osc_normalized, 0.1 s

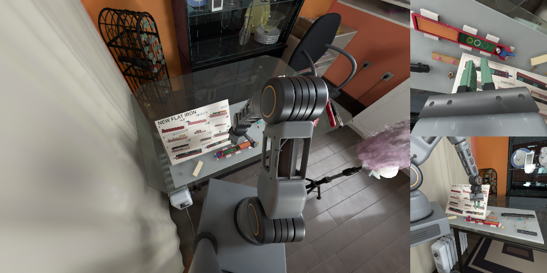R 431 97 140, -1 0 -100, -90 43 0, 12. Base. Head 12 58. Camera 7 181 828, 52 11 -85, 21 -98 0

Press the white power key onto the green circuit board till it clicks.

[0.002, 0.000, -0.048, 0.000, 0.000, 0.000, 1.00, 0.000, 0.000, 0.000, 0.000, 0.000]
